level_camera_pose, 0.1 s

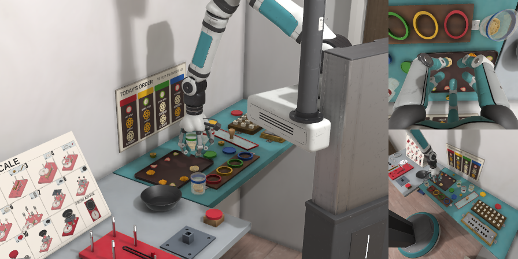R -4 873 1831, 0 100 -1, -100 0 0, 40, tips 0 -29 146, 25 -8 146, 17 23 146, -16 22 145, -26 -9 146. Base. Camera 971, 0 40 92, 100 1 0
R499718708500600499400500500040t500500500i500500500m500500500r500500500l500500500 B500500500

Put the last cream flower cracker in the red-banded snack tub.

R498720714500600500400500498036t500501500m500499500
